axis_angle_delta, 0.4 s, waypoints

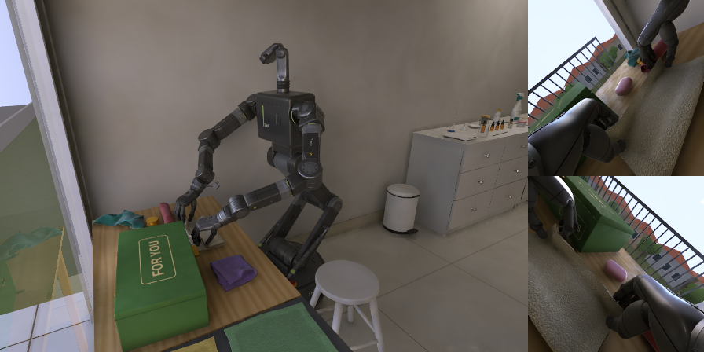R 573 20 735, 17 4 -98, 95 26 18, 18, tips 15 30 125, 21 63 126, 4 63 126, -12 64 122, -28 65 109. L 589 233 736, 21 -16 -96, -77 58 -26, 17, tips 15 -31 125, 21 -62 125, 4 -62 126, -12 -61 121, -28 -64 109. Base. Camera 1001 1274 1419, -53 -77 -35, -82 57 -1

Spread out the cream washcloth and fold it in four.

right position: 0.3 -0.2 4.2; gripper: 2.5; thumb: 0.0 -0.4 0.0; index: 0.0 0.5 -0.1; middle: 0.0 0.5 -0.1; ring: 0.0 0.6 0.0; little: 0.0 0.6 0.0
left position: 0.0 0.1 4.0; rotation: -0.02 0.19 -0.98 0.3; gripper: 2.5; thumb: 0.0 0.5 0.0; index: 0.0 -0.6 0.0; middle: 0.0 -0.5 0.0; ring: 0.0 -0.8 0.0; little: 0.0 -0.7 0.0
base: 0.0 0.0 0.0
